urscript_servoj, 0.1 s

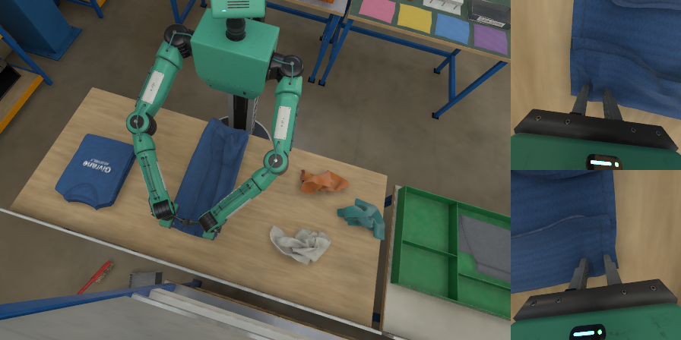R joints 72 9 -92 44 80 -74 -53, 753 -97 817, 1 0 -100, 100 -1 1, 28. L joints 75 10 -97 46 86 -72 -53, 748 103 817, 0 0 -100, -100 0 0, 25. Torso joints 690. Base. Camera 914 263 2123, -38 -3 -93, -27 96 8
servoj([1.2641, 0.1561, -1.6014, 0.7662, 1.4038, -1.2873, -0.9213]) # right
rq_move(190) # right
servoj([1.3010, 0.1790, -1.7003, 0.8038, 1.4935, -1.2526, -0.9186]) # left
rq_move(196) # left
set_torso([0.690])
set_base([0.000, 0.000, 0.0000])

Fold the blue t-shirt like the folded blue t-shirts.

servoj([1.2578, 0.1646, -1.6047, 0.7842, 1.3995, -1.2842, -0.9103]) # right
rq_move(204) # right
servoj([1.2965, 0.1874, -1.7026, 0.8216, 1.4896, -1.2489, -0.9079]) # left
rq_move(207) # left
set_base([0.000, 0.000, 0.0001])
